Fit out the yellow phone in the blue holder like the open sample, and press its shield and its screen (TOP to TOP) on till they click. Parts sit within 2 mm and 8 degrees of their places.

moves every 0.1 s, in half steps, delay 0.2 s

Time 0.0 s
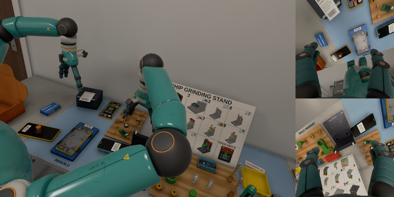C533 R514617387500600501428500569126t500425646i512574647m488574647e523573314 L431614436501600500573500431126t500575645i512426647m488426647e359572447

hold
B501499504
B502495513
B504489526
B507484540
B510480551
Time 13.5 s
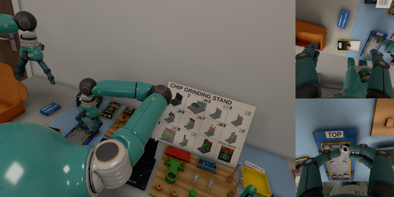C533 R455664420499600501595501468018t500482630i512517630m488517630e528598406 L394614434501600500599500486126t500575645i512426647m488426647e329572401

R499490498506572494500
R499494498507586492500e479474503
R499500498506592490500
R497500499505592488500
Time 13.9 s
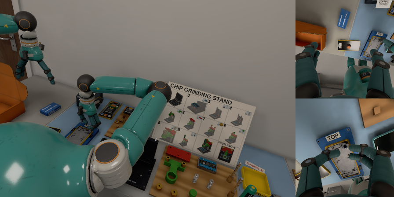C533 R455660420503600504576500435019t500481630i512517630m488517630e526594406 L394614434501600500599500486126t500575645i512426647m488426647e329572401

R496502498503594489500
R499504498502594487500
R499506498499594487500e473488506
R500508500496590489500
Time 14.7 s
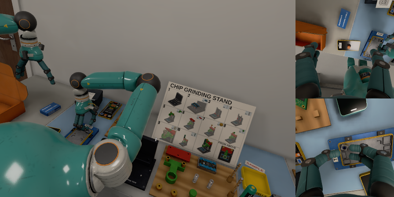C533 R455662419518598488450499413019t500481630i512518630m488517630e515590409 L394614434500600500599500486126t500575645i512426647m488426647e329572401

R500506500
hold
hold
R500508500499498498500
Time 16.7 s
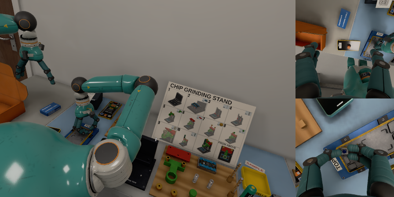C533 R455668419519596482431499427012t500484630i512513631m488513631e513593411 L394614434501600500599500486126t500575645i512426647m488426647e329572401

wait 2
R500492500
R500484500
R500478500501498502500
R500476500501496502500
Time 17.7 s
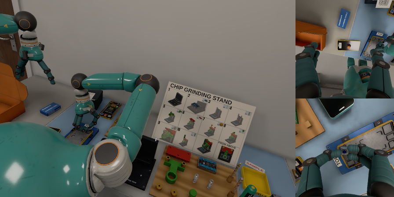C533 R455663419518597484435499424012t500484629i512514630m488514630e514591410 L394614434501600500599499486126t500575645i512426647m488426647e329572401

R503502501514464520500e539498484
R503504501511468519500
R501506502508476514500
R501506502503484510500
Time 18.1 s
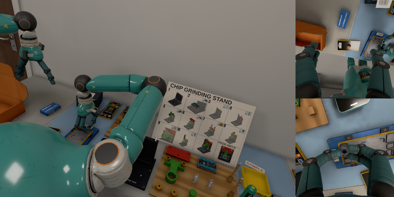C533 R455663419507600497456500410012t500484629i512514630m488514630e522590407 L394614434501600500599499486126t500575645i512426647m488426647e329572401

R500506500500492504500
hold
hold
hold
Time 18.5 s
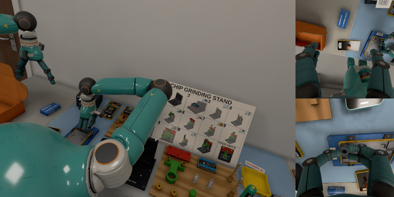C533 R455664420500600501469501405012t500484629i512514630m488514630e526592406 L394614434501600500599499486126t500575645i512426647m488426647e329573401

R502508499500498500500
R502516499
R502516499500498500500
R500514500
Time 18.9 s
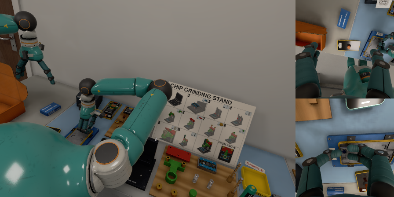C533 R455666420500600501470501405012t500484629i512514630m488514630e526592406 L394614434501600500599499486126t500575645i512426647m488426647e329573401

R500510500
R500508500t500504498i500497498
Rt500501500i500499500m500499500
Rt500499500i500501500m500501500
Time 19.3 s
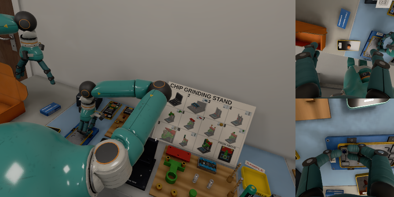C533 R455668420500600501470501405012t500484629i512514630m488514630e526594406 L394614434501600500599500486126t500575645i512426647m488426647e329573401

Rt500498500i500502500m500502500
hold
Ri500502500m500502500
hold
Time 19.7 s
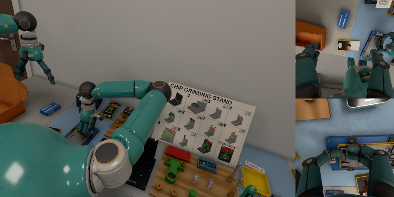C533 R455669420500600501470501405015t500483630i512515630m488515631e526594406 L394614434501600500599500486126t500575645i512426647m488426647e329573401

Rm500501500
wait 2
R500490500
R503478501
R508468502500504500500
R518464503499508498500t500496500i500504500m500504500
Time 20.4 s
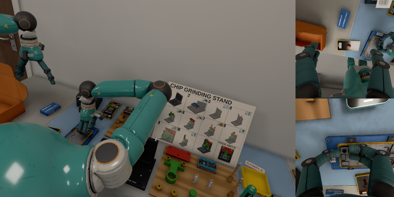C533 R455667420500600501470501405017t500482629i512516630m488516631e526594406 L394614434501600500599500486126t500575645i512426647m488426647e329573401

R546470508498520497500t500494500i500506500m500506500
R577480514497534495500
R605494518496544493500e567488452
R623506522494550490500i500502500
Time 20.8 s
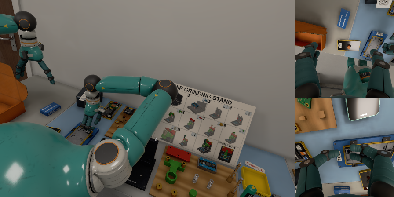C533 R463660421501600500459500409025t500478630i512520630m488520631e531591403 L394614434501600500599499486126t500575645i512426647m488426647e329573401

R618514520492550491500
R602522518493544492500
R574522513495532496500
R546520508498520497500
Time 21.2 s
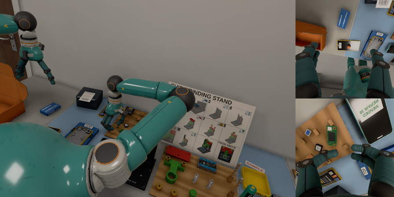C533 R488662425506600493429500429029t500476629i512522630m488522631e546590392 L394614434501600500599499486126t500575645i512426647m488426647e329572401

R519512505
R504504502
R500500500500500500500
hold
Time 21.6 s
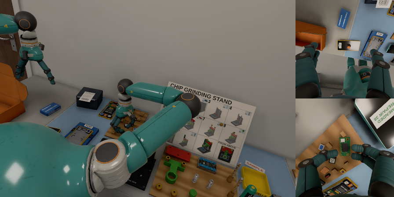C533 R497665426507599491421500439029t500476629i512522630m488522631e551593388 L394614434501600500599499486126t500575645i512426647m488426647e329572401

R499502498
R499510498499500505500
R499520498496502509500
R500524500
R500522500499500503500
R499516498
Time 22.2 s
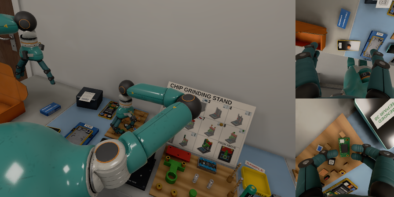C533 R497668426503599490420496440029t500476629i512522631m488522631e552594387 L394614434501600500599499486126t500575645i512426647m488426647e329572401

R499510498
R500504500
hold
Rt500505500i500496500m500496500
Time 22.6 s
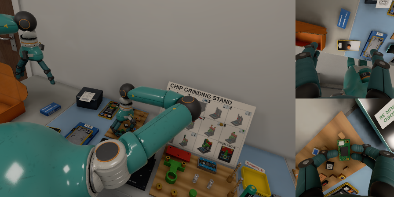C533 R497671426502599489420495440029t500476629i512522631m488522631e552596388 L394614434501600500599500486126t500575645i512426647m488426647e329572401

Rt500506500i500495500m500495500
Rm500495500
Rt500504500i500495500m500495500
Rt500499499i500499499m500499499
Rt500501498i500498498m500497498
Rt500504497i500497498m500496497
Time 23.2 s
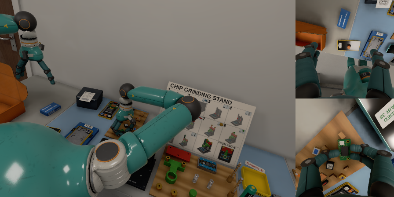C533 R497671426502599490420496440022t500480630i512519631m488519631e552596388 L394614434501600500599500486126t500575645i512426647m488426647e329572401

hold
Rt500505498i500496499
hold
Rm500495498
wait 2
R500492500
R500482500
R495468499500498500500
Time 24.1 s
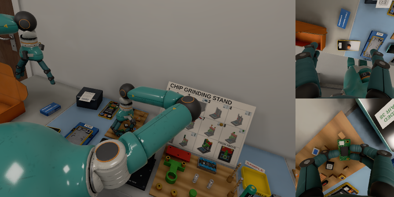C533 R497671426502599489420495440022t500479629i512518630m488518631e552596388 L394614434501600500599499486126t500575645i512426647m488426647e329572401

R486460496500494500500e495478499
R463462491503486501500e483476510
R436468484505478501500e468482525
R407478479505470501500e454486540
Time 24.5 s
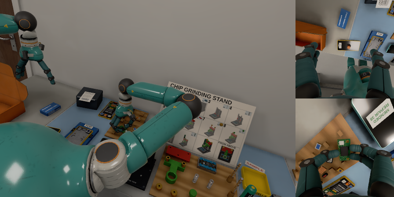C533 R494664425502599490422495437022t500479629i512518630m488518631e551593387 L394614434501600500599500486126t500575645i512426647m488426647e329572401

R388490474506462503500e433486552
R379498470506458503500
R381504469507458505500
R391514470506462506500
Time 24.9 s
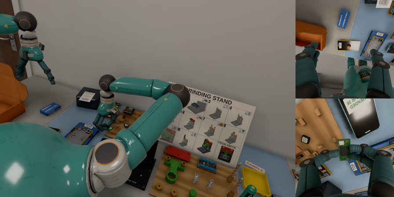C533 R473660421503600495441498419022t500479629i512518630m488518631e541589395 L394614434500600500599500486126t500575645i512426647m488426647e329572401

R408520476505468504500
R436520484503478505500
R462518490502486503500
R484510496
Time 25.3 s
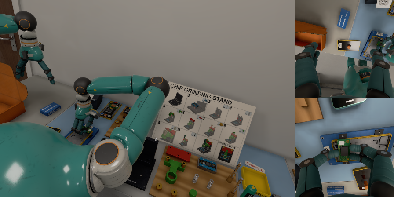C533 R450663415501600500465501406022t500479629i512518630m488518631e523590406 L394614434501600500599500486126t500575645i512426647m488426647e329572401

hold
hold
hold
R500508500501500502500
R500516500
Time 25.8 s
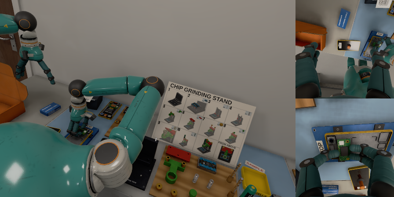C533 R447665414500600501468501405022t500479629i512518630m488518631e519592408 L394614434501600500599500486126t500575645i512426647m488426647e329572401

R500516500
R500512500
R500510500
R500508500t500504499i500497499m500497499
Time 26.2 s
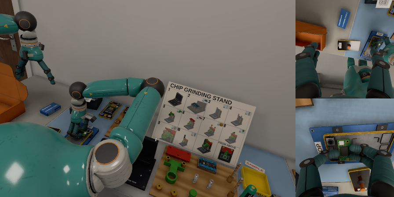C533 R447667414499600501468501405022t500479629i512518630m488518631e519593409 L394614434501600500599500486126t500575645i512426647m488426647e329572401

Rt500501500i500499500m500499500
Rt500499500i500501500m500501500
Rt500497500i500502500m500502500
Ri500503500m500503500
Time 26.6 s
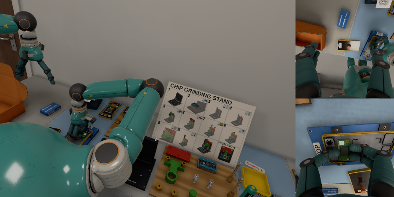C533 R447669414499600501468501405022t500479629i512518630m488518631e519594409 L394614434501600500599499486126t500575645i512426647m488426647e329572401

Rt500499500
hold
hold
R500492500
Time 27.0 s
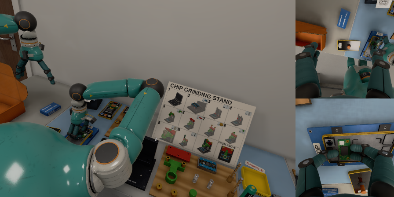C533 R447669414499600501468501405027t500477629i512521631m488521631e519594409 L394614434501600500599500486126t500575645i512426647m488426647e329572401

R501482502
R504468502e502476492
R509462508500498500500t500506500i500496500m500496500
R527466524i500495500m500495500
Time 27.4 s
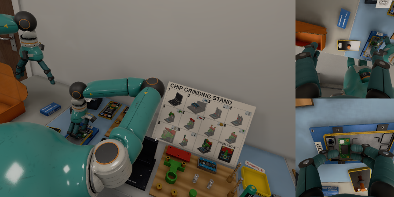C533 R447666414499600501468501405027t500477629i512521631m488521631e520593409 L394614434501600500599500486126t500575645i512426647m488426647e329572401

R549474541499496498500i500495500m500495500
R572486558500494500500t500501500i500498500m500498500
R587496572500492500500t500500499i500499499m500499499
R595506577500492500500t500501500i500498500m500498500
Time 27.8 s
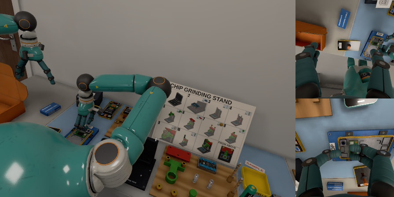C533 R455659421499600501471501404017t500483629i512517631m488517631e525590405 L394614434501600500599499486126t500575645i512426647m488426647e329572401

R595512577500492500500t500499500i500499500
R584516570501492497500t500502499i500497499m500497499e533512481
R570520559501494497500t500501500i500499500m500499500
R548520539502496499500t500503499i500498499m500498499
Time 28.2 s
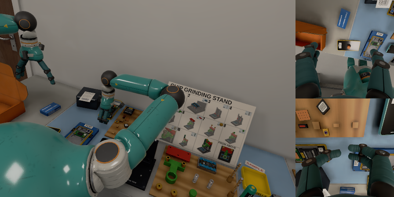C533 R476661438499600500476500403016t500483629i512515630m488515631e538594399 L394614434501600500599499486126t500575645i512426647m488426647e329572401

R529520523500496500500t500500501i500500501m500500501
R511510512t500502499i500498499m500498499
R502504503t500500501i500500501m500501501
R500500500
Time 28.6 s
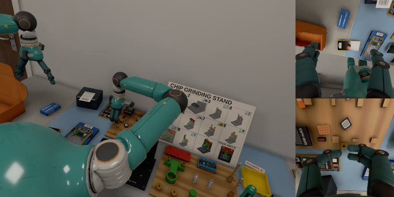C533 R485665445500600500480500402012t500485629i512514630m488514630e541596398 L394614434501600500599500486126t500575645i512426647m488426647e329572401

hold
R500502500
R502510499
R502520499502500499500
R502522499
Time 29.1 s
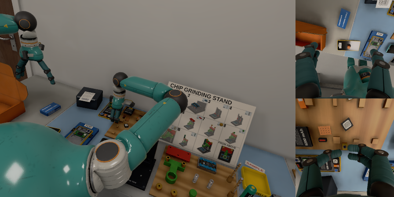C533 R486666446500600501480500402013t500485630i512514631m488514631e542597398 L394614434501600500599500486126t500575645i512426647m488426647e329572401

R499520498
R500514500
R500508500
R500504500
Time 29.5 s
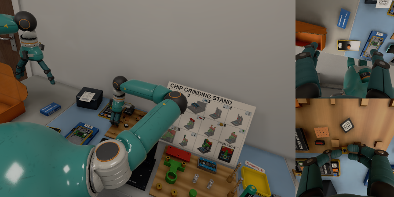C533 R486670445500600501480501402013t500485630i512514631m488514631e542599398 L394614434501600500599500486126t500575645i512426647m488426647e329572401

hold
Rt500504500i500496500m500495500
Rt500505500i500495500
Rt500505500i500495500m500495500
Rt500500499i500499499m500499499
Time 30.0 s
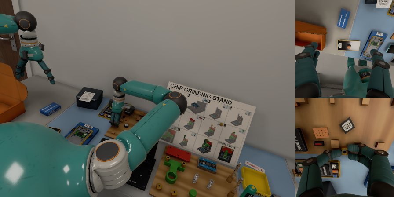C533 R486671445500600501480501402012t500485630i512513631m488514631e542599398 L394614434501600500599500486126t500575645i512426647m488426647e329572401

Rt500502498i500498498m500498498
Rt500504496i500496497m500496497
Rt500505497
Rt500505497
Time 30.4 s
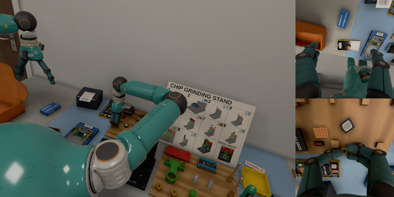C533 R486671445500600501480501402008t500486630i512512631m488512631e542599398 L394614434501600500599500486126t500575645i512426647m488426647e329572401

Rt500506497
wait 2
R500490500
R500480500
R496466498500496500500
R487458494500488500500
R465460483500466500500
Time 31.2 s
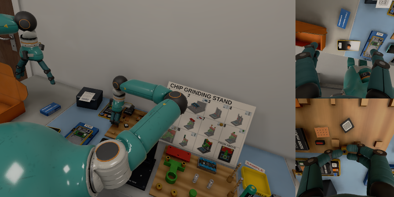C533 R486669445500600501480501402008t500487630i512512631m488512631e542598398 L394614434501600500599500486126t500575645i512426647m488426647e329572401

R442470471500444500500e474484515
R422480460500424500500e464484521
R406490452498408501500
R400500449497400499500
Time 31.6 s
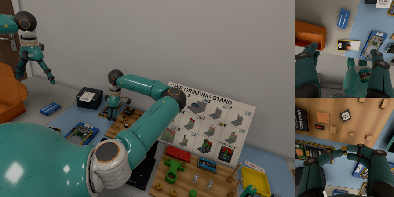C533 R478661442500600501504501400008t500487630i512512631m488512631e539595399 L394614434501600500599500486126t500575645i512426647m488426647e329572401

R400502449500402500500
R409510453500410500500
R421516458500422500500e441510527
R444520470498444501500e455510519
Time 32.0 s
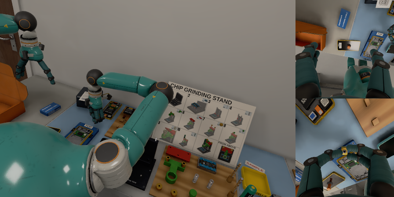C533 R457660431500600501570500429008t500487630i512512631m488512631e526595406 L394614434501600500599500486126t500575645i512426647m488426647e329572401

R464518481499464503500e472510511
R484512493501482502500
hold
hold
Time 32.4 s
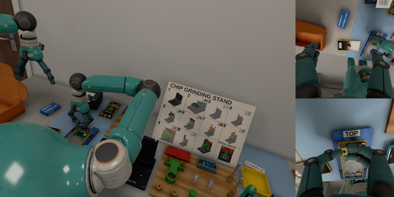C533 R443663424500600500594500467008t500487630i512512631m488512631e516597411 L394614434501600500599499486126t500575645i512426647m488426647e329572401

hold
hold
R500508500498500501500
R500516500498498501500
R501516502
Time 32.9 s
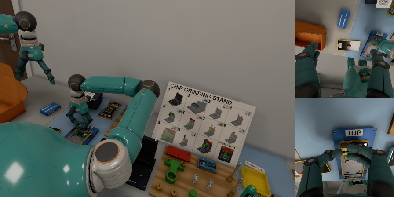C533 R443664424500600501595500469008t500487630i512512631m488512631e516598411 L394614434501600500599500486126t500575645i512426647m488426647e329572401

R500514500500498500500
R500512500
R500510500t500504497m500497499
Rt500501499i500499500m500499500
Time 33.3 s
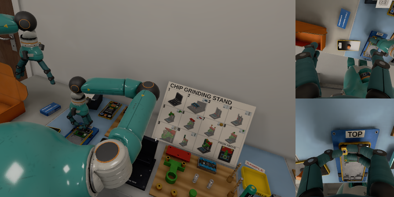C533 R443667424499600500595501470008t500487630i512512631m488512631e516600411 L394614434501600500599500486126t500575645i512426647m488426647e329572401

Rt500499500i500501500m500501500
Rt500498500i500503500m500503500
Rt500497500
Rt500498500
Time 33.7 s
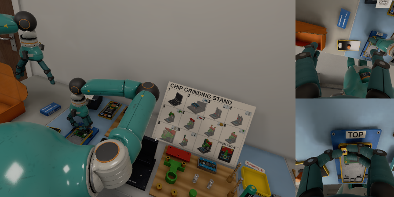C533 R443669424499600500596501470009t500486630i512512631m488512631e516600412 L394614434501600500599500486126t500575645i512426647m488426647e329572401

hold
hold
R500492500
R500482500
R501470502
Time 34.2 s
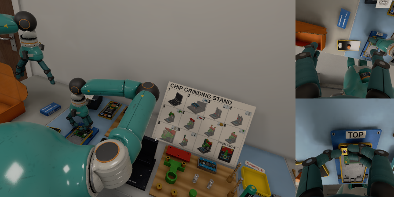C533 R443669424499600500596501470014t500484630i512514631m488514631e516600412 L394614434501600500599500486126t500575645i512426647m488426647e329572401

R508462507t500497500i500504500m500504500
R524460518t500488500i500512500m500512500
R542466533t500482502i500518502m500518502
R564478551
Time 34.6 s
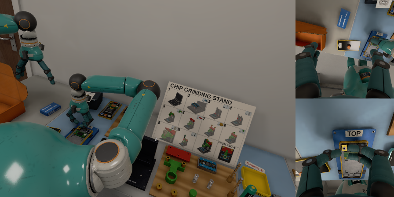C533 R444663424499600500596501470015t500484630i512515631m488515631e517597411 L394614434501600500599499486126t500575645i512426647m488426647e329572401

R579488565t500491501i500510501m500510501
R588496574
R591500575
R594506575e536506482
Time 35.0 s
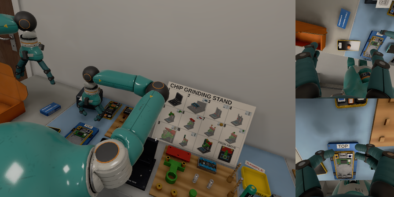C533 R457657435499600500596501470048t500467631i512532633m488532633e526596407 L394614434501600500599499486126t500575645i512426647m488426647e329572401

R594510575e527508487
R592514576502498499500e518512492
R588516574
R581522564
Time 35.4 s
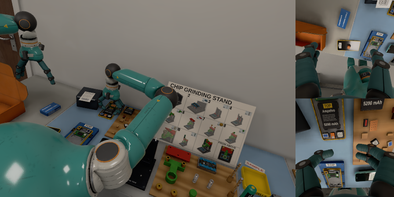C533 R478658452499600500596501470051t500466631i512533632m488533632e534599403 L394614434501600500599499486126t500575645i512426647m488426647e329572401

R565522553
R544522537
R526520522
R512512509
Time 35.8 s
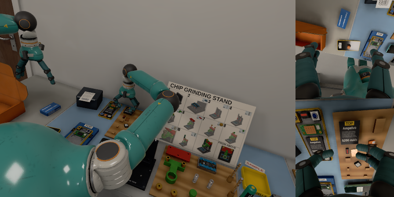C533 R496662466499600500596500471051t500466631i512533632m488533632e535602403 L394614434501600500599499486126t500575645i512426647m488426647e329573401

hold
hold
hold
R500508500
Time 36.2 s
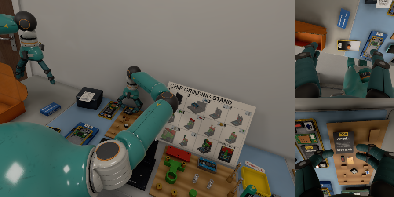C533 R499665469500600500596500471051t500466631i512533632m488533632e535604404 L394614434501600500599500486126t500575645i512426647m488426647e329573401

R500516500502500499500
R497518499
R499516498
R500512500
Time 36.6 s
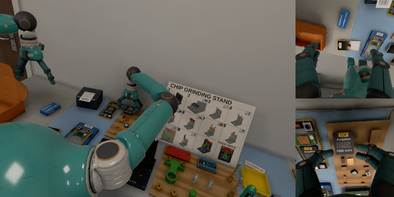C533 R499667469500600501596500471051t500466631i512533632m488533632e535605404 L394614434501600500599500486126t500575645i512426647m488426647e329573401

R500508500
hold
hold
Rt500505498i500496498m500496498
